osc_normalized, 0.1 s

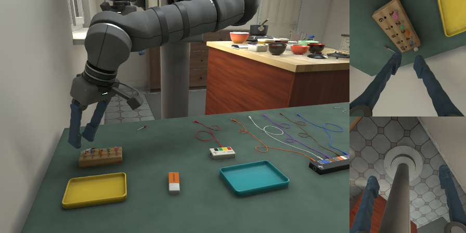R 290 178 211, 0 0 -100, 78 -62 0, 124. L 492 585 68, 32 -25 -92, 74 67 7, 26. Camera 486 1138 336, -36 -85 -39, -92 39 1

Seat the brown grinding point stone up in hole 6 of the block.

[0.000, 0.000, 0.000, 0.000, 0.000, 0.000, -1.00, -0.016, -0.063, 0.002, 0.112, 0.071, -0.208, 0.27]
